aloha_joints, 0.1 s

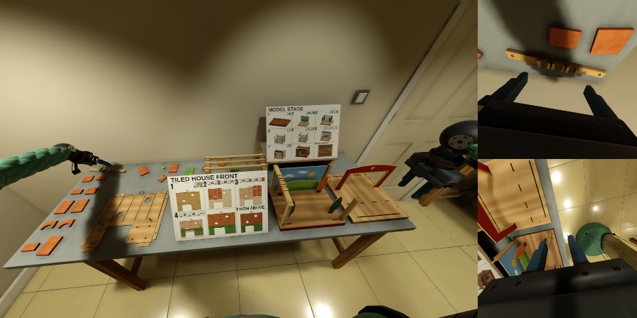R joints 87 107 -88 129 -90 88 112, 435 -620 293, 0 0 -100, -100 0 0, 40. L joints 76 56 -103 45 -62 40 -31, 949 789 54, 50 -7 -87, 15 99 0, 110. Torso joints 761. Base. Camera 144 -8 726, 76 -7 -65, -9 -100 0
[1.334, 0.973, -1.793, 0.784, -1.079, 0.701, -0.543, 1.00, 1.527, 1.865, -1.543, 2.244, -1.571, 1.543, 1.947, 0.36, 0.761, 0.000, 0.000, 0.000]

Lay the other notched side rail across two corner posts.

[1.305, 0.938, -1.772, 0.726, -1.053, 0.706, -0.567, 1.00, 1.527, 1.864, -1.543, 2.243, -1.571, 1.543, 1.947, 0.36, 0.761, 0.000, 0.000, 0.000]
